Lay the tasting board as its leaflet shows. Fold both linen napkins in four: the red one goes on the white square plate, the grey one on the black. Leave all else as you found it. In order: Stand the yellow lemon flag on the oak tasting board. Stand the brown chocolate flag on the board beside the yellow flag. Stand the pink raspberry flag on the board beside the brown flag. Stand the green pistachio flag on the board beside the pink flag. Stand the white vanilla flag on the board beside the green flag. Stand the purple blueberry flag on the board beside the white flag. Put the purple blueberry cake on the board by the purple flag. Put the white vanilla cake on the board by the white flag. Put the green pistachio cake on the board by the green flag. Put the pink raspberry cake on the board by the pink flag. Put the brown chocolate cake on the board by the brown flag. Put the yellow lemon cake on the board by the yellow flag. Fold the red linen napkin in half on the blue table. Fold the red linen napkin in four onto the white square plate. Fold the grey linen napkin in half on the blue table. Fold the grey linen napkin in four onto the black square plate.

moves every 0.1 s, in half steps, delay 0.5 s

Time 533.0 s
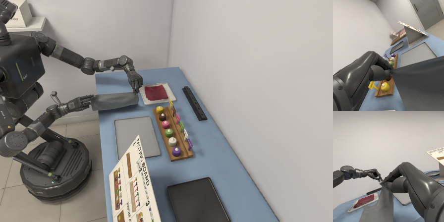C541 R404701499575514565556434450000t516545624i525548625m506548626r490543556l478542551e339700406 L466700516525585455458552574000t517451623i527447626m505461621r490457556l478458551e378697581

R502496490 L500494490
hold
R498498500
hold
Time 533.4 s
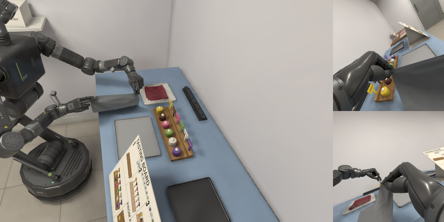C541 R405699494576516563556435448000t516545624i525549625m506548626r490543556l478542551e338697402 L468699511525585455458552574000t517451623i527447626m505461621r490457556l478458551e379695578

hold
hold
R497498503 L499498504
hold
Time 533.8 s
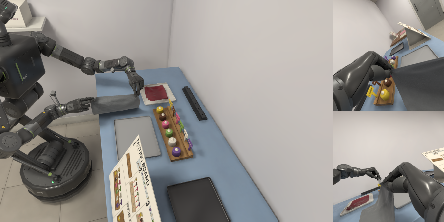C541 R406699491577517562557436448000t516545624i525549625m506548626r490543556l478542551e337695401 L468698509525585455458552574000t517451623i527447626m505461621r490457556l478458551e380694576

R497498503
L498498501
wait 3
R498504501 L497504503
R497512503 L496510507
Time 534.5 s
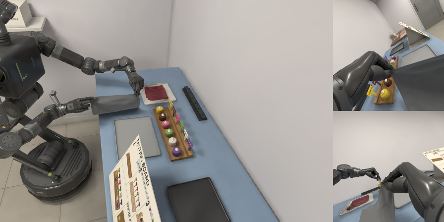C541 R406699492577517562557436448000t516545624i525549625m506548626r490543556l478542551e337695401 L468698509525585455458552574000t517451623i527447626m505461621r490457556l478458551e380694576

R497518503 L495516511
R497520503 L495516511
R497520505 L495518511
R496522507e504506509 L493520511
R496524507 L493522513
R496522509498500500500 L494522515
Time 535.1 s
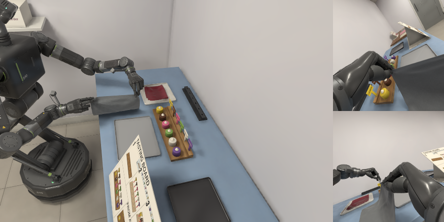C541 R406700492576517562557436448000t516545624i525549625m506548626r490543556l478542551e337696401 L468700510525586455458552574000t517451623i527447626m505461621r490457556l478458551e380695577

R495524511496498499500 L493524519498500500500
R495522513495494497500 L493522521
R494524517495494497500 L493522521497500497500
R493522521493494496500 L493524523
